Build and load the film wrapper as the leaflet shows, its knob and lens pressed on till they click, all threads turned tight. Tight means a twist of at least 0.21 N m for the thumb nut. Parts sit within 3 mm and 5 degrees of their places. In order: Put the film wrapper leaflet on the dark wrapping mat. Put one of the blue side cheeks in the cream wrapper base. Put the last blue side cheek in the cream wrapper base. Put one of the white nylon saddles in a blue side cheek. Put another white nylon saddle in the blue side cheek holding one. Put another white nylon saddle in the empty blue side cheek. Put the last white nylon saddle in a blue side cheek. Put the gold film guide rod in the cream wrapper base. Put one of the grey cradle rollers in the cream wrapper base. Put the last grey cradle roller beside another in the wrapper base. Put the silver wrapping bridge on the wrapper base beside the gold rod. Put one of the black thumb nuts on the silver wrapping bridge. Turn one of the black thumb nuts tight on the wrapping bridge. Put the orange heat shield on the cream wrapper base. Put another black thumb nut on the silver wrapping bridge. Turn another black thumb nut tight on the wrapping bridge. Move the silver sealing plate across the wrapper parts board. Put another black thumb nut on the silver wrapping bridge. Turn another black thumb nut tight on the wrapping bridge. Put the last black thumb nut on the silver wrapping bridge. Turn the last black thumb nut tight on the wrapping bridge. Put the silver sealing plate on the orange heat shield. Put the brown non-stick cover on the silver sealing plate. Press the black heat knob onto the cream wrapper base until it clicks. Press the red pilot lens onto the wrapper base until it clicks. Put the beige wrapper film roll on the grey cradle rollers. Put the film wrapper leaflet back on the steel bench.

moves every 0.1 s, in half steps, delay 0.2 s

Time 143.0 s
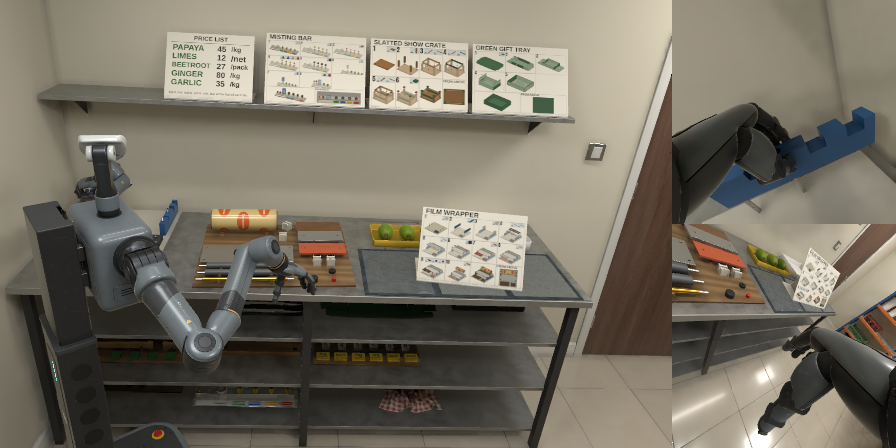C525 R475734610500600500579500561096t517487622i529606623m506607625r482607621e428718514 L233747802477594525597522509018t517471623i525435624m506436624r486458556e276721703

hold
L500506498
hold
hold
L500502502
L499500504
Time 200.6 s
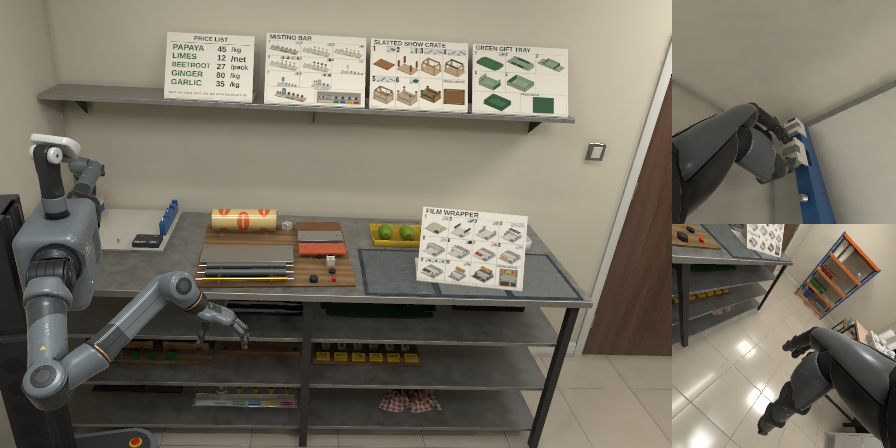C525 R433734547500600500597500523096t517487622i529606623m506607625r482607621e350718480 L231752813499600501530502405008t516469623i525435624m506455564r486457557e261718704

L500510500
L500510500
hold
hold
hold
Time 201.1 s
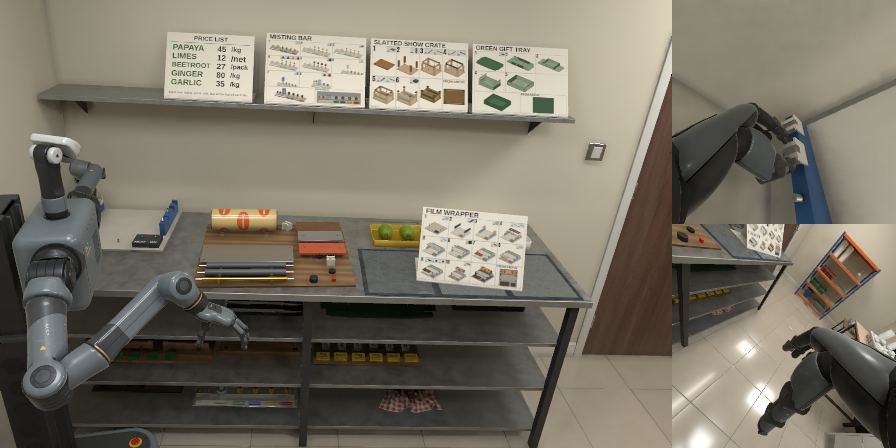C525 R433734547500600500597500523096t517487622i529606623m506607625r482607621e350718480 L231755813498600502531502405008t516469623i525435624m506455564r486457557e261719704

L500508498
L500514500
L500514500
L500510500
hold
L500502500
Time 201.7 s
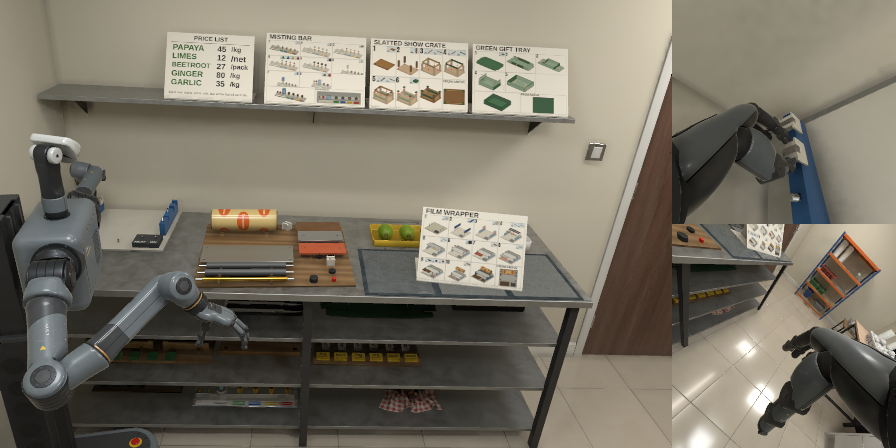C525 R433734547500600500597500523096t517487622i529606623m506607625r482607621e350718480 L231757813498600502531502405008t516469623i525435624m506455564r486457557e262720703

hold
hold
Lt504484495i498517494
Lt501500500i500501500
Lt500501500i500499500
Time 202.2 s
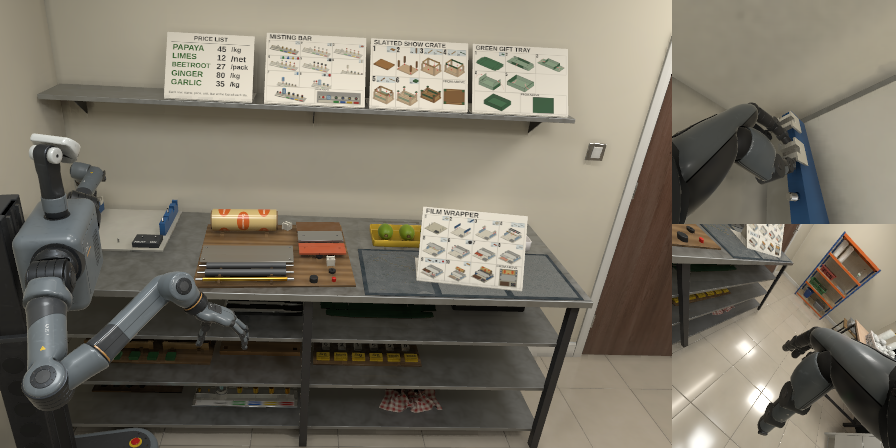C525 R433734547500600500597500523096t517487622i529606623m506607625r482607621e350718480 L231758813498600502531502405008t516469623i525435624m506455564r486457557e262720704

Lt500502500i500499500
Lt500502500i500499500
Lt500503500i500498500
Lt501509500i501494500m500501504r500501504
Lt501510500m500501507r500502506
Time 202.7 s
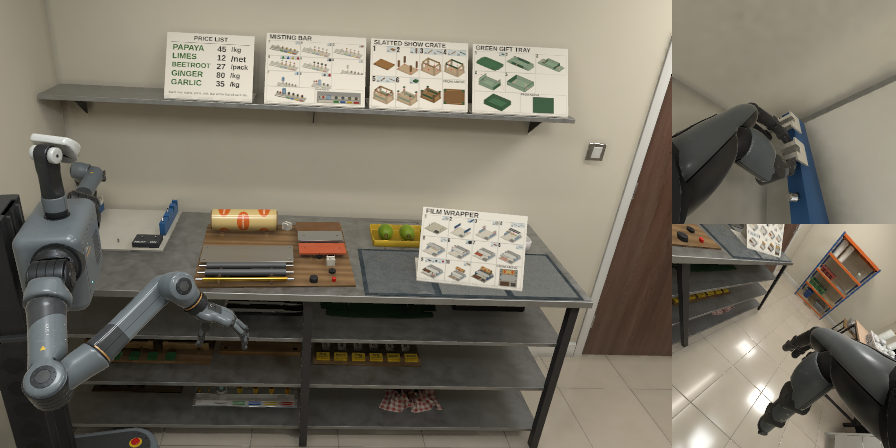C525 R433734547500600500597500523096t517487622i529606623m506607625r482607621e350718480 L231758813498600502531502405011t516471623i525432625m506455564r486457557e262720704

Lt501510501i500497500m500501507r500502507
Lt501507501i500501500m500500506r500501505
Lt501505501i500502500m500500504r500500504
Li500502500m500500503r500500503
hold
